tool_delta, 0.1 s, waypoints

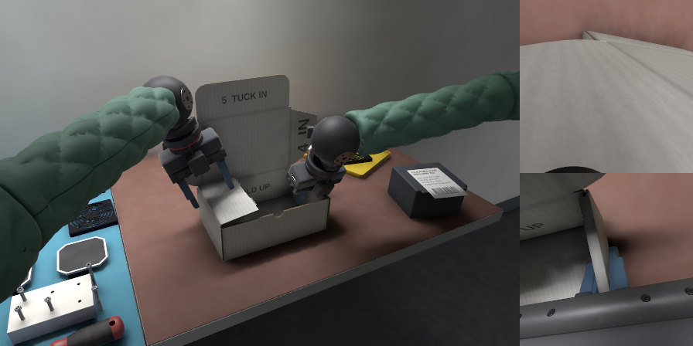R 98 473 701, -19 89 42, 91 0 41, 9. L -97 405 620, 29 95 15, 87 -32 38, 68. Base. Camera 1317, 0 50 86, 100 0 0

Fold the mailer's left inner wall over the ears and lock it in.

R498499506499500500491 L497499530530522503496 B500500500
